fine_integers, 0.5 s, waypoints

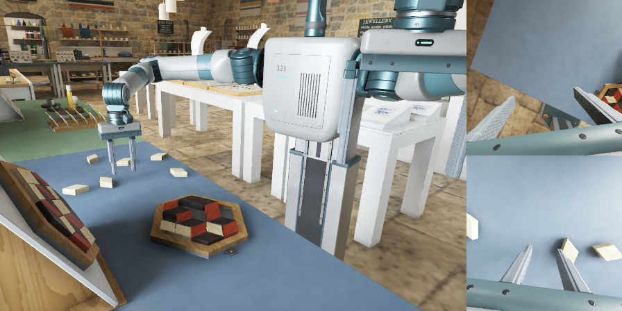R 451 -469 49, 0 0 -100, 95 -31 0, 53. L 506 379 316, 0 0 -100, 40 -92 0, 128. Base. Camera 956 476 458, -71 -62 -33, -66 75 2
45105,-46925,4924,25360,18491,11,5264,50649,37927,31585,-30749,-6439,23,12800,0,0,0

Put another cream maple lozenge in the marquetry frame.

47374,-47748,7245,25361,18495,10,5264,50633,37962,31581,-30817,-6435,36,12800,-22,-26,3
